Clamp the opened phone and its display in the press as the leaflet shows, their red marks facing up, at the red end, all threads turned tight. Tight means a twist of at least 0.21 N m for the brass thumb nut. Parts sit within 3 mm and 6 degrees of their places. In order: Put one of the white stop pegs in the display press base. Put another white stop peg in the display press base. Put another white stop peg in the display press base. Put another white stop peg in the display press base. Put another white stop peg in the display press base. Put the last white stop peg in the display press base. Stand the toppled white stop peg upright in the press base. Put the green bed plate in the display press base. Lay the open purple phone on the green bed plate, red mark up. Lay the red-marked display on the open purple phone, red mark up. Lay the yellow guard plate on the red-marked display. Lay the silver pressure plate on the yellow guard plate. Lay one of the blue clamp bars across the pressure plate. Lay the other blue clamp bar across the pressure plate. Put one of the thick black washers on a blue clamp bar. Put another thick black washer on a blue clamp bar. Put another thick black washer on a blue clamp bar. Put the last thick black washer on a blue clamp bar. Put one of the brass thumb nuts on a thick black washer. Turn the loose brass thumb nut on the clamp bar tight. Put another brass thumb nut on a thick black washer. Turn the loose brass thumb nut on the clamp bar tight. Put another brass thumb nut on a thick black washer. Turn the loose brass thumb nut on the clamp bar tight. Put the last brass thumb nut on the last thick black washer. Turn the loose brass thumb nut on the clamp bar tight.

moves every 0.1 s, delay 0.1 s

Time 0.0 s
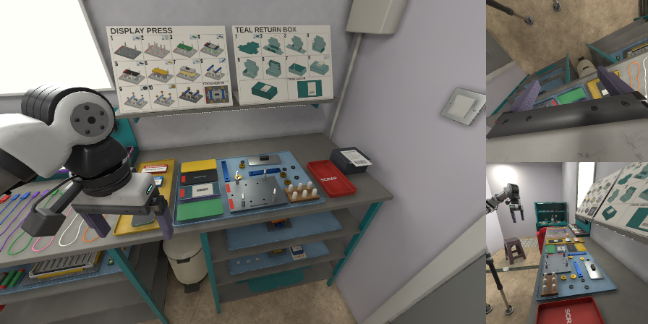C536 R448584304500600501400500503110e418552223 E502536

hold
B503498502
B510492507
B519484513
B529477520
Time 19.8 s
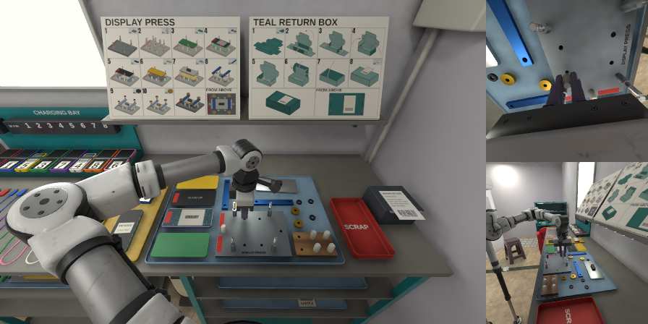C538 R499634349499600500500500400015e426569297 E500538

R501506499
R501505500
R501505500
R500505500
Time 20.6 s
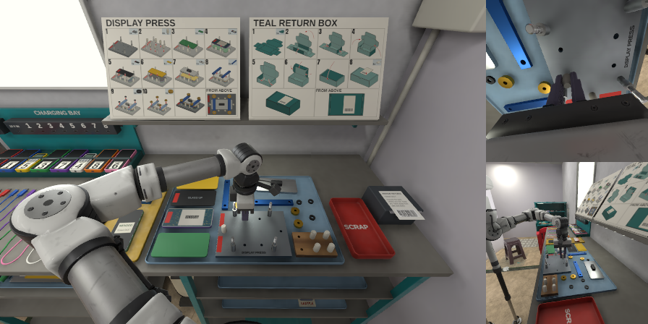C538 R499636350499600501500501400015e426570298 E500538

R500515500
R500515500
R500516500
R500517500
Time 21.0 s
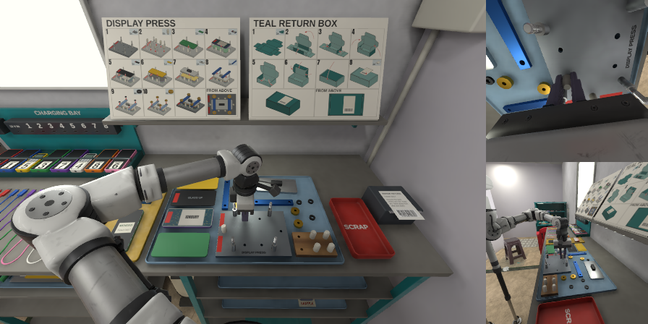C538 R499637350499600501500501400015e426571299 E500538

hold
R501511500
hold
hold
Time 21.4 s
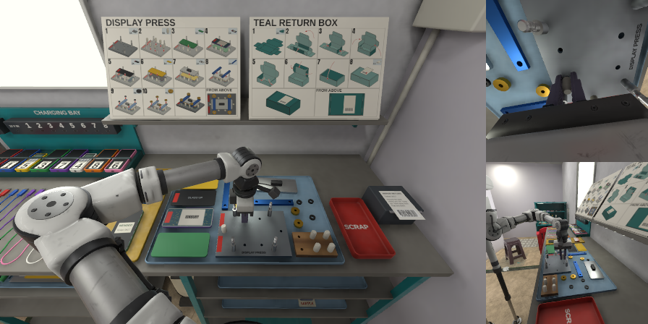C538 R499640350499600501500501400015e426572298 E500538

R501504500
R500501500500500500514
hold
R500500500
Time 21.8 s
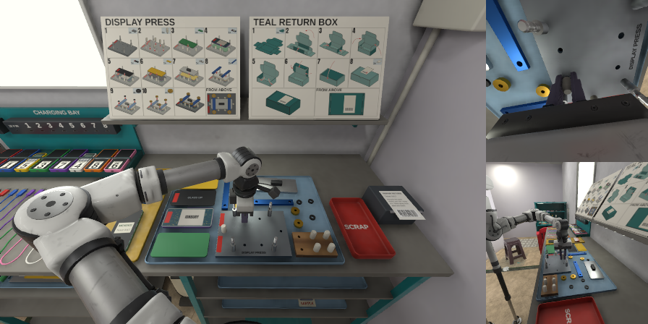C538 R499639349499600501500501400015e426571298 E500538

hold
hold
hold
R500499500
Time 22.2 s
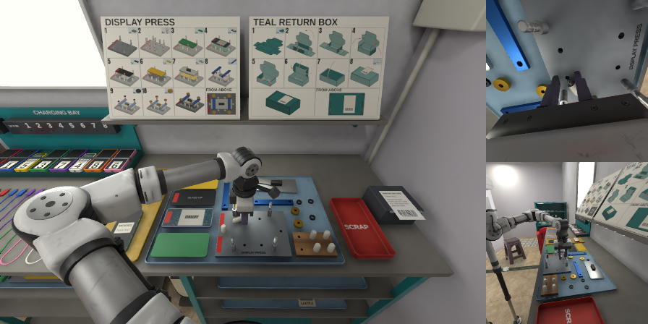C538 R499639349499600501500501400029e426571298 E500538

R500492500
R500482500
R501467500
R504458499
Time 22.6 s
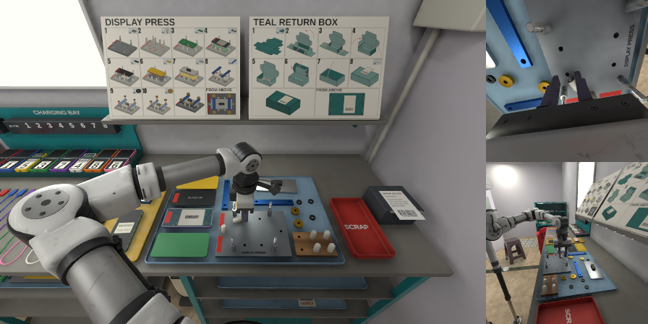C538 R499634349499600501500501400029e426569297 E500538

R515462495
R528475491
R545488486
R557496482
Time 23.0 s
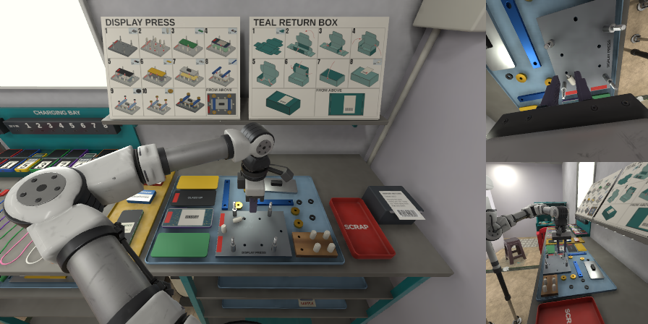C538 R507620347499600501501501400029e429562299 E500538

R564500479
R565501480e545495538
R562501481499500500500
R557503482
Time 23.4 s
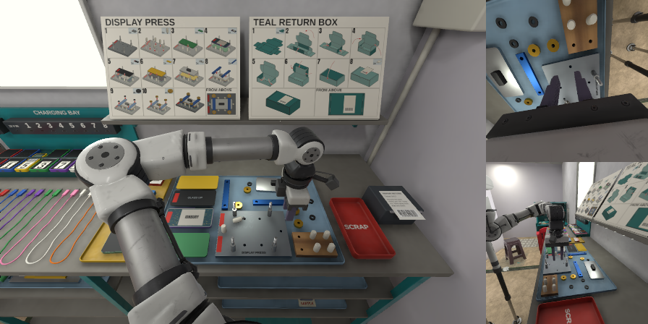C538 R534620339499600501500501400029e445558314 E500538

R544511486
R530519490
R515520496
R505516499
